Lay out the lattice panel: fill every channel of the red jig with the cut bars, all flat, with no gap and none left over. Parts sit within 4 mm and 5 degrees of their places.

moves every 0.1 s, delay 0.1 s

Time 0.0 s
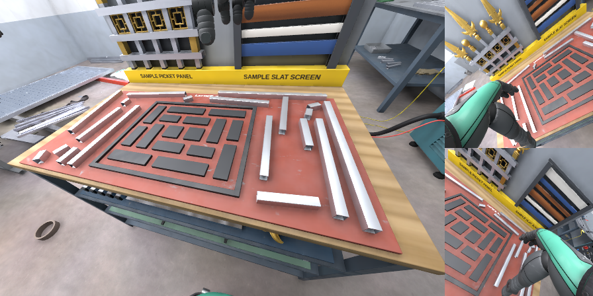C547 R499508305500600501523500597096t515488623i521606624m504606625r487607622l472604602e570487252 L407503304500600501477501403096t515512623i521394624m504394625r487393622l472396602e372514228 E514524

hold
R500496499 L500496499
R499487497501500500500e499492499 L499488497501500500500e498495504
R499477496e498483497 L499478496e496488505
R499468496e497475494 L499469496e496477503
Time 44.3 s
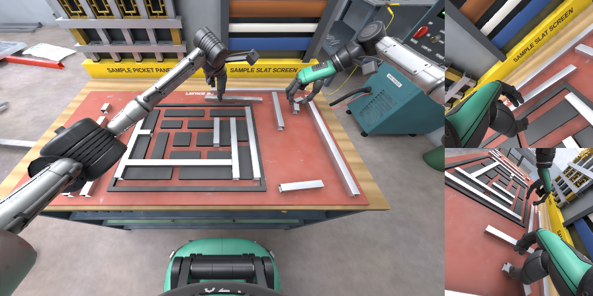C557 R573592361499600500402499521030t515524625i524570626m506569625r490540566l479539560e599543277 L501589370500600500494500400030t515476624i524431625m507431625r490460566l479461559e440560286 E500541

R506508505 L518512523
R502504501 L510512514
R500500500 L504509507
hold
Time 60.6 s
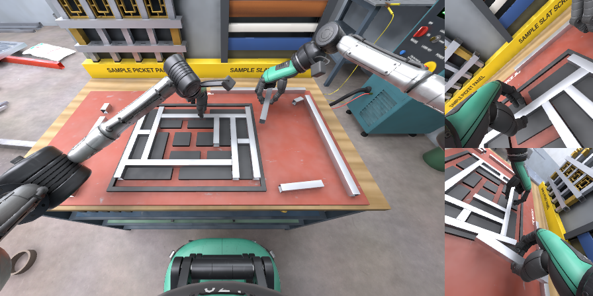C557 R537589356500600501407500538015t516532624i524562625m506562625r490543556l478542551e600542276 L479592348497600501494501400026t515474624i524433625m507433625r490458557l478459552e413569274 E500541

R459499487500520501500e501492501 L463487472499519499500t500502500i500498500r500500505l500501504e452490472
R459499488500521500500 L458495469499521499500r500501503l501503504e448488463
R459499488500521500500 L458498468499521499500m500499500r500500502l501502503e450484459
R459500488500520500500 L458501468499522500500r500500502
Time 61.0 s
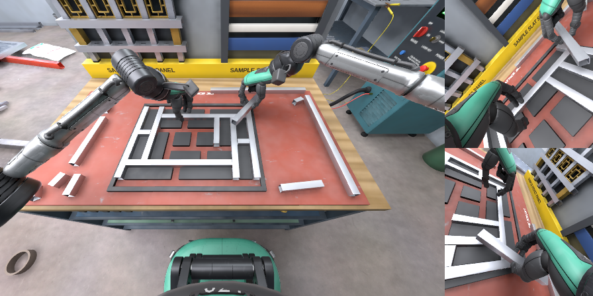C557 R521589352501600501421500562015t516532624i524563625m506562625r490543556l478542551e599539278 L464589336498600502468501405029t515475624i524431625m507431625r490459563l479462557e394565260 E500541

R460500488500520501500 L458500468499522500500r500500502
R460499488499521501500 L458500468499522499500r500500502l500499501
R460499488500521500500 L458500468498521499500
R460499487500521500500t500512497m500494498 L458501468498521499500r500501501l500499501
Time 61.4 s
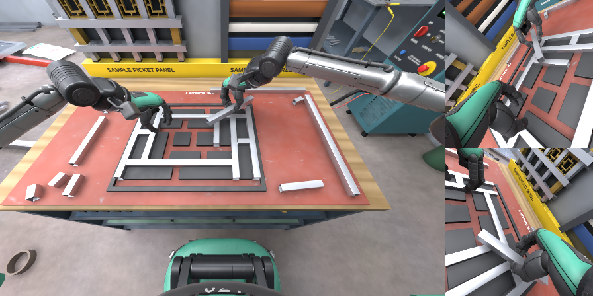C557 R503589346500600501444500583015t516532624i524563625m506562625r490543556l478542551e592538283 L445589322498600501438500421029t515475624i524431625m507431625r490459565l479461559e378553241 E500541

R460500487500520500500 L458501468499522500500r500501501
R460499488500520500500e463498516 L458500468499522499500
R459500488500521500500e458497515 L458499468499522499500
R459499488500521500500e456498513 L458499469499521499500
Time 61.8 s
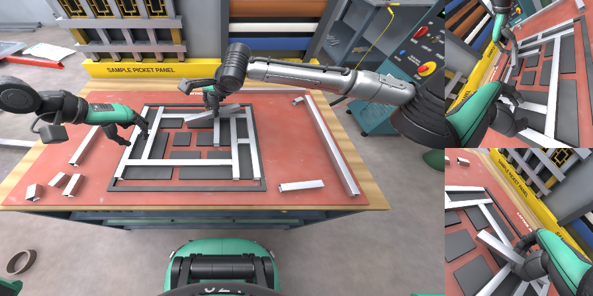C557 R489589342500600501466500594015t515532624i524563625m506562625r490543556l478542551e577537289 L431589311499600501420499440030t515475624i524431625m507431625r490460566l479461560e371529225 E500541

R460501488500520500500e452501511 L457500469500521499500e503458474
R460504488500520500500e450503508 L457500469500521499500
R462507489500519500500e450504504 L457500469499521499500
R471510491500514500500e462505501 L458501468499521500500
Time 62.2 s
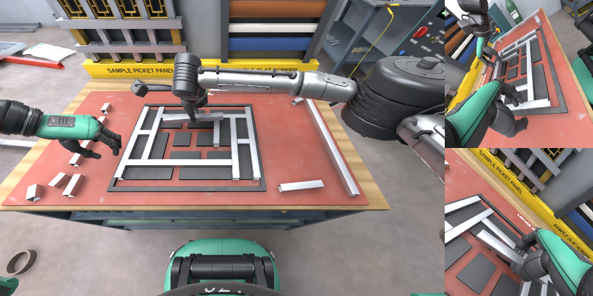C557 R473591338500600500493500600015t515532624i524563625m506562625r490543556l478542551e558538292 L414589298499600502406500465030t515475624i524431625m507431625r490460566l479461560e373516215 E500541

R483511495500509500500 L458501468499522500500
R494508498 L461505469499521500500
L465509473499518500500
L474513480499513500500
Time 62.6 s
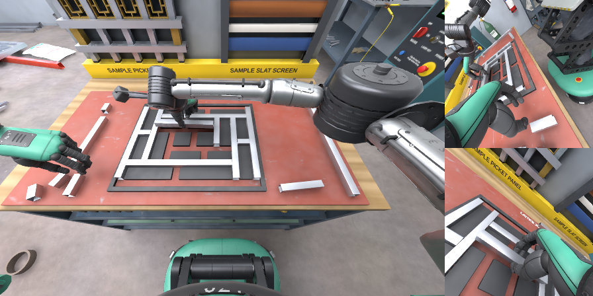C557 R468594337500600500501500600015t515532624i524563625m506562625r490543556l478542551e551540292 L399591287500600502400500493030t515475624i524431625m507431625r490460566l479461560e374512211 E500541

L484512488499508500500
L493508495
R500500500
hold
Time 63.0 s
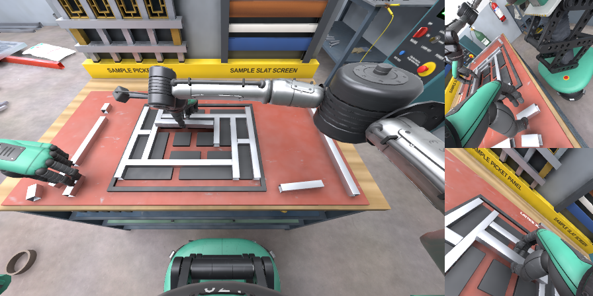C557 R468594337500600500501500600015t515532624i524563625m506562625r490543556l478542551e551540292 L395594283500600501400500500030t515475624i524431625m507431625r490460566l479461560e374513211 E500541

hold
L500500499
R500501499500499499500 L500503500
R500503499500498498500 L501509500
R500506499500498498500 L501513500
R500508499 L500514499
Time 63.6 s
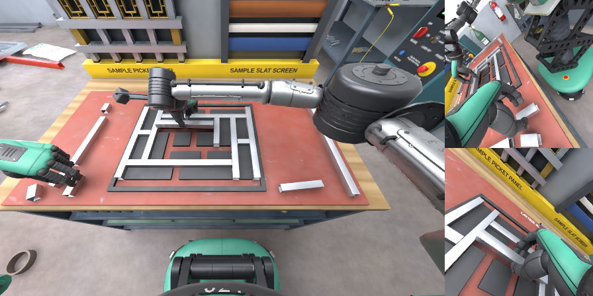C557 R468595336502600500499500600015t515532624i524563625m506562625r490543556l478542551e551540292 L395596284500600501400500500030t515475624i524431625m507431625r490460566l479461560e373514212 E500541

R500508499 L500511500t500496500i500505500m500505500
R500507500 L500508500t500490500i500510500m500510500
R500508500 L500504500t500498500i499500500m499500500
R500510500 Lt501494499i499502499m499502499r500499498l500500498
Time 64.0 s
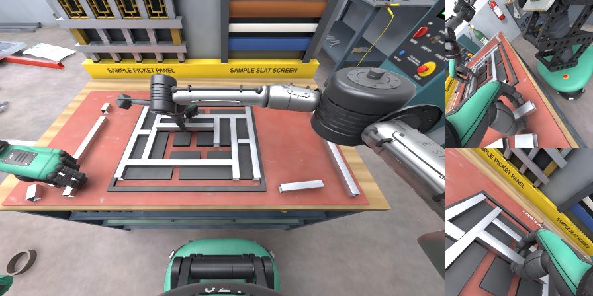C557 R468598336502600500499500600015t515532624i524563625m506562625r490543556l478542551e551542292 L395601284500600501400500500018t515470624i524437625m507437625r490460566l479461560e373516213 E500541

R500508499t499512496i500495499m499493497 Lt501490497i499504498m499504498r500500497
L501500500t501488497i500507499l501500497
R500501500 Lr500500497
Lr500500497l501499498
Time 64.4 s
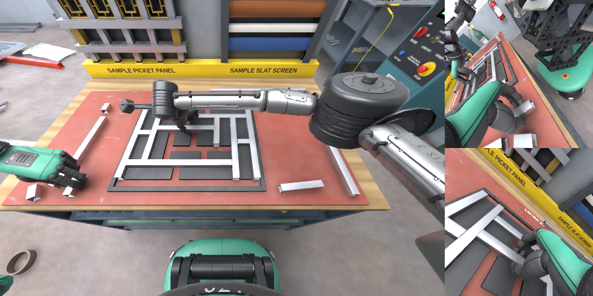C556 R468601336502600500499500600015t515532624i524563625m505562625r490543556l478542551e550543292 L395601284500600501400500500016t515468623i524437625m506437624r490460563l479461557e373516213 E500541

Lm500505498r500500497l500500498
Lt501490497i499506498r500500497l500500498
Lr500500497l500500498
hold
Lm500505499r500499498l500499498
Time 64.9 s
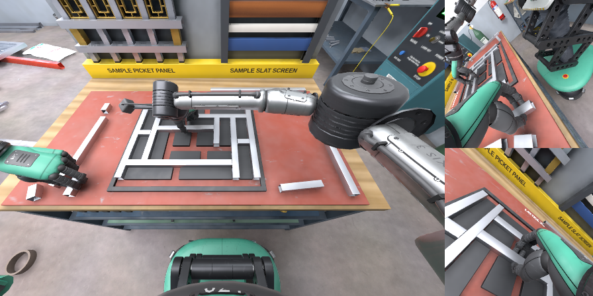C556 R468601336502600500499500600015t515532624i524563625m505562625r490543556l478542551e550543292 L395601284500600501400500500016t515468624i524437625m506437624r491460558l479460553e373516213 E500541

hold
hold
R501500500t500506499i500497500m500496499 L500492500t501489497r499499499l500499499
Rt499500500i500499500m500499500 L501483501
R500499500t500499500i500501500m500501500 L509474505
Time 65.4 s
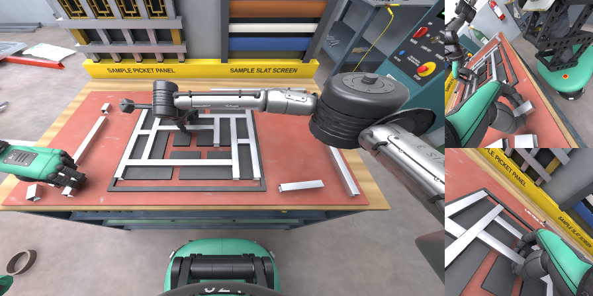C557 R468601336502600500499500600016t515531624i525563626m505563625r490543556l478542551e551543292 L395598284500600501400500499016t515468624i524437625m506437625r490459557l478459552e374515212 E500541

R500497500t500498500i500502500m500502500 L520472510r500499499
R500492500t500498500i500503500m500503500 L534478518
R502485500500499500500t500498500i500503500m500503500 L546486525
R509478499500497500500t500496500i500504500m500504500r500498503l501499503 L553494528
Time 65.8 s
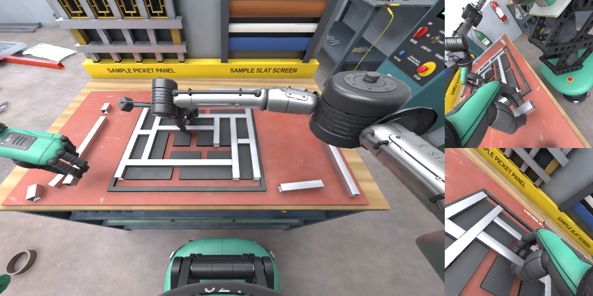C556 R468598336502600500499500600022t515529624i525566626m505566626r490543556l478542551e551542292 L407589290500600501400500500016t515468624i524437625m506437625r490458556l478458551e373518215 E500541

R520474499500493500500t500496500i499503500r500497504l500499503e527485502 L555498529
R535478498500487500500m501503500r500498506l501498506e546486500 L555499528
R547486497500483500500l500499503e561490494 L555499529
R554494497499481501500e567496487 L555499529
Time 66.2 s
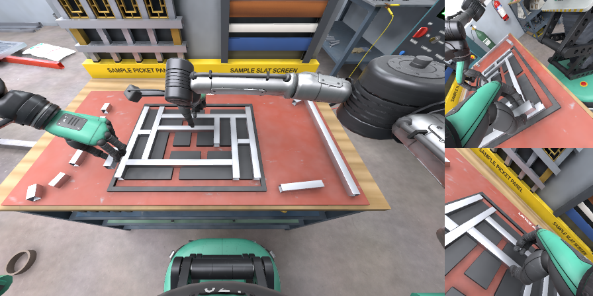C557 R480590335502600501483500599029t514525624i524569626m506569626r490540562l478540556e567537292 L429589301500600500400500500016t515468624i524437625m506437625r490458556l478458551e372536229 E500541

R555497497499480501500r500500502l500500502e566497481 L555499529
R555500496499480500500r500500502 L555499528
R554500496499480500500r500500502 L555500528
R554499497499481500500r500500502l501500502 L555500528
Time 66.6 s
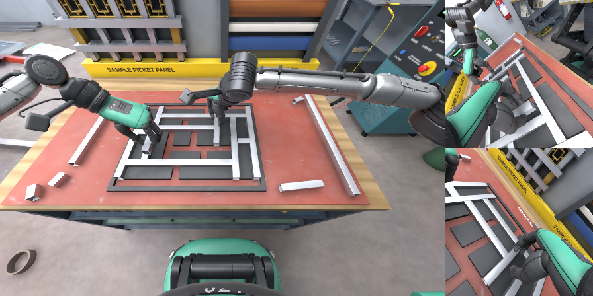C557 R505589334501600500454500589029t514525624i524569626m506570626r490540564l478540558e593536282 L454588314500600500400500500016t515468624i524437625m506437625r490458556l478458551e381554248 E500541

R555500497499481500500r500500502e548496464 L554502527
R555500497500480500500 L548505524
R554499497500480500500 L540509521
R553500497499480500500 L527513514
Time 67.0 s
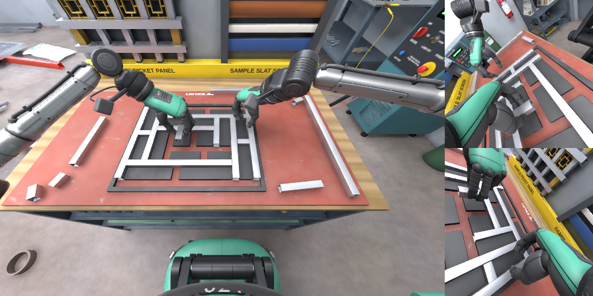C556 R527589332501600501432500573029t514525624i524569626m506570626r490540566l479539559e610536268 L472591324500600500400500500016t515468624i524437625m506437625r490458556l478458551e395562264 E500541

R554500497499480500500 L515513508
R554500497500480500500 L506508503
R554499497500480500500
R554499497500480500500 L500500500
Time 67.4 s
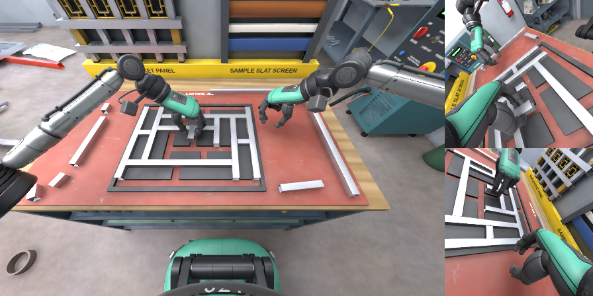C556 R546589331501600501417500555029t514525624i524569626m506570626r490540566l479539559e619536255 L475594326500600500400500500016t515468624i524437625m506437625r490458556l478458551e398564266 E500541

R554500497499480500500
R554500497499480500500e507498486
R553500497499480500500e504497492
R554501497500480500500 L500499500500499500500
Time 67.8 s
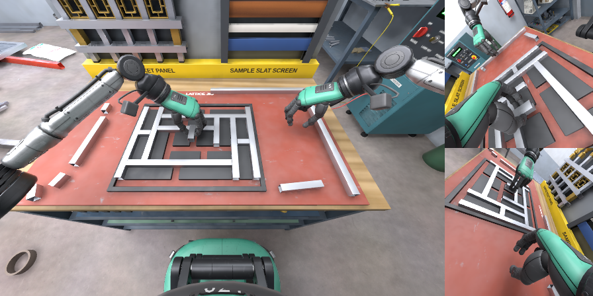C557 R567589330500600500405500531029t514525624i524569626m506570626r490540566l479539559e622535248 L474594325500600501400500500016t515468624i524437625m506437625r490458556l478458551e398564266 E500541

R552503497500480500500 L500499500t502489497r500499499l500500499
R548507497500482500500
R541510498500484500500
R528512498500489499500
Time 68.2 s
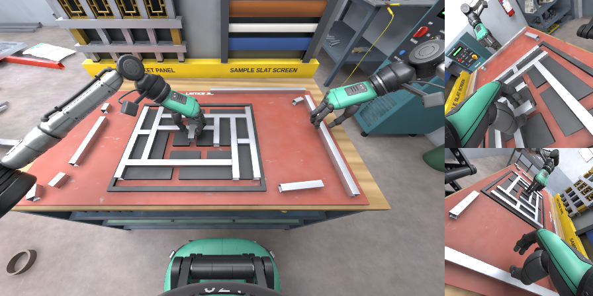C557 R587591329499600501400499507029t514525624i524569626m506570626r490540566l479539559e622537249 L474594326500600501400500499016t516468624i524437625m506437625r490457555l478458551e398564266 E500541

R515512499500494499500
R505507499
R502503500
hold
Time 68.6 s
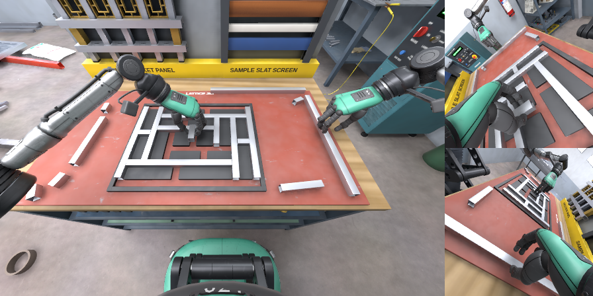C557 R591594328500600501400500502029t514525624i524569626m506570626r490540566l479539559e622538250 L474594326500600501400500499016t516468624i524437625m506437625r490457555l478458551e398564266 E500541

R500500500
hold
R499499500500499500500
R500500500 L500500499
R499505499 L500501499500502500500
R499510499 L500503499
R499513499 L500506499500502500500
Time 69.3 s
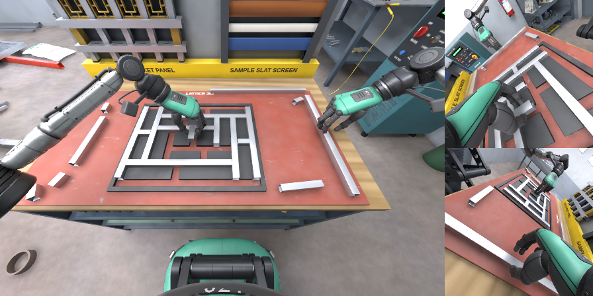C557 R591596328500600501400500501029t514525624i524569626m506570626r490540566l479539559e621538250 L474594325500600501400500500016t516468624i524437625m506437625r490457555l478458551e398564266 E500541

R500512500t501502500i500496500m500497500 L500508499
R500510500t501508500i500494500m500491500 L500509500
R500507500t500510500i500494500m500489500 L500508501
Rt500504500i500494499m500494499 L500509501
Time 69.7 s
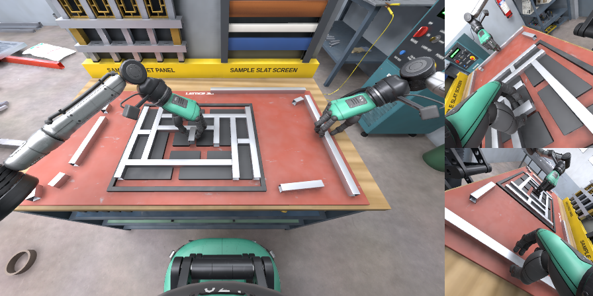C557 R591601328500600501400500501018t515530624i524564626m507563626r490540566l479539559e621540250 L474598325500600501400500501016t516468624i524437625m506437625r490457555l478458551e399565266 E500541

Rt500500499i500498499m500499499 L500509500
Rt501505498i499497499m500497498r500500499l500500499
Rt501512497i499496499m499495498r500500497l500500497 L500502500
Rt501513497i499495499m499494498
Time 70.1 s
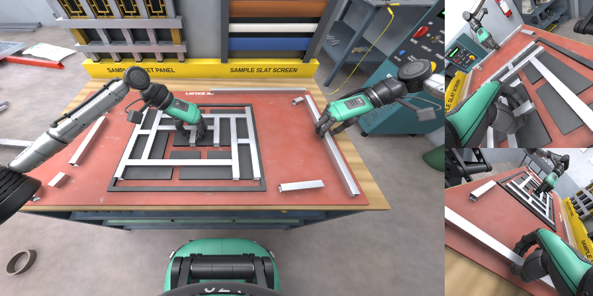C557 R591601328500600501400500501016t515530624i523562625m507562625r490540565l478540558e621540251 L474600326500600501400500501016t516468624i524437625m506437625r490457555l478458551e399566265 E500541

Ri499494499r500500497l501501497
Ri499493498m500493497r500500497l501501498
R500496500l501501498 Lt500495499i499503500m500503499
R500491500t501512496r500500497l500500498 L500500500t499500500i500501500m500501500
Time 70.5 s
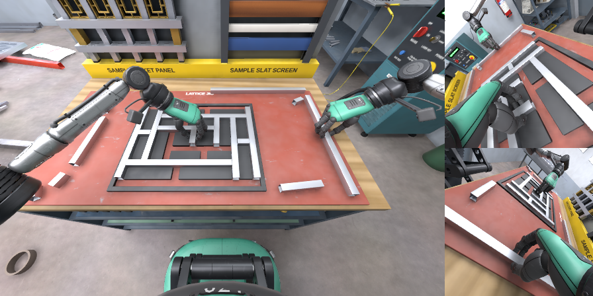C557 R591601328500600501400500501015t515531624i523562626m506562625r490540562l479540555e621540251 L474600326500600501400500501016t516468624i524437625m506437625r490457555l478458551e399566265 E500541

R500482500 L500499500t500501500i500499500m500499500
R500474500r500501497l500500498e502490498 L500499500t500501500i500498500m500498500
R500472500 L500495500t500502500i500497500m500497500e498495501
R499478500 L500490499t500502500i500497500m500497500
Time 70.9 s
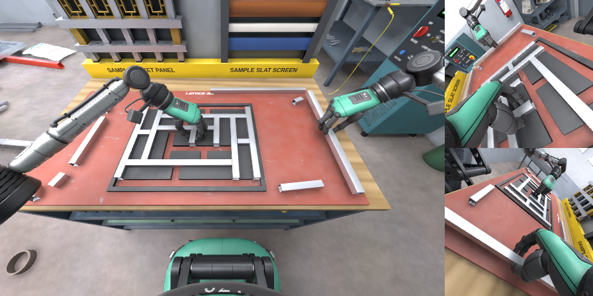C557 R591593328500600501400500501015t515531624i523561625m506561625r490541559l478541553e622536250 L474600326500600500400500501019t516470624i524436625m506436625r490457555l478458551e398565265 E500541

R500487499r500501498l500501498 L500480500t500505500i500495500m500495500r500502504l500501503
R500495499 L500472499t500505500r500501503
L500469500i500497500m500497500r500502507l501502506
Rr500501499 L500475500r500501504l501501503
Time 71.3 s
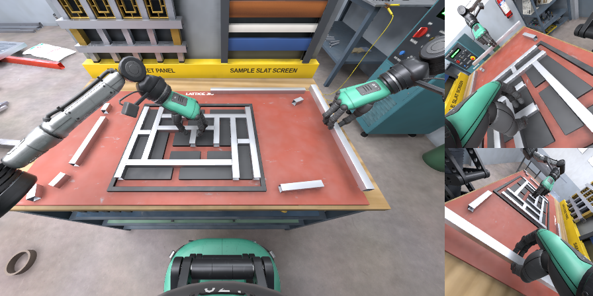C557 R591589328500600501400500501015t515531624i523561625m506561625r490542556l478541551e622536250 L474592326500600501400500502029t515475624i524431625m506431625r490458558l478459553e398562267 E500541

R500499500 L500484500t500501500
Lr500500502l500500502
hold
Lr500500502
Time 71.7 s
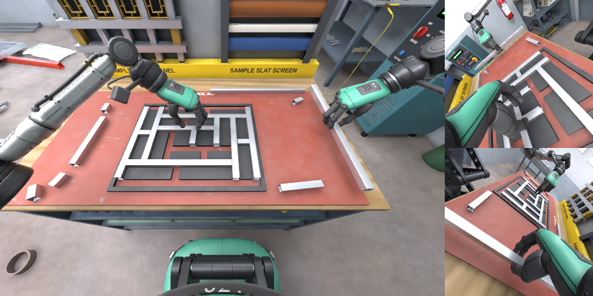C557 R591589328500600501400500501015t515531624i523561625m506561625r490542556l478542551e622536250 L475586325500600501400500501031t515476624i524430625m506430625r490459564l478461558e398561268 E500541

Lr500500502l500500502
Lr500500502
B496504500
Ll501500501 B489512500
B480522500
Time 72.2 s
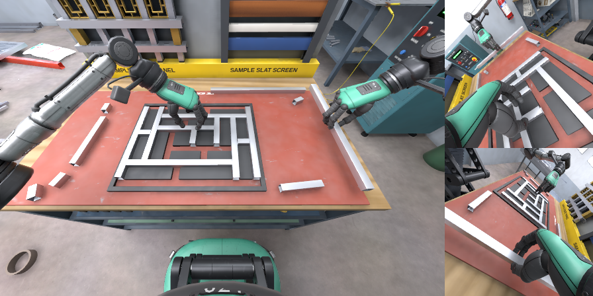C557 R590590328500600500400500501015t515531624i523561625m506561625r490542556l478542551e622535250 L474586325500600500400500502031t515476624i524430625m506430625r490459566l479461560e398561268 E500541

B473531500
B467537500
B464542500
B462544500
